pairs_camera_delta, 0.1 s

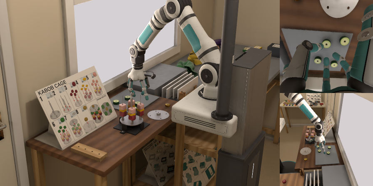R -12 -1 2395, 0 92 40, -99 5 -11, 36, tips 0 -26 147, 113 -37 129, 16 21 147, -15 21 147, -113 -36 129. Base. Camera 1918, 0 -91 -41

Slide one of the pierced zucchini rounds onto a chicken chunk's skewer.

position x=+0 y=+3 z=+1 rotation rx=+0.3 ry=+0.0 rz=+0.1 grip=+1 thumb thumb_x=+0 thumb_y=+0 thumb_z=+0 index index_x=+0 index_y=+0 index_z=+0 middle middle_x=+0 middle_y=+0 middle_z=+0 ring ring_x=+0 ring_y=+0 ring_z=+0 little little_x=+0 little_y=+0 little_z=+0
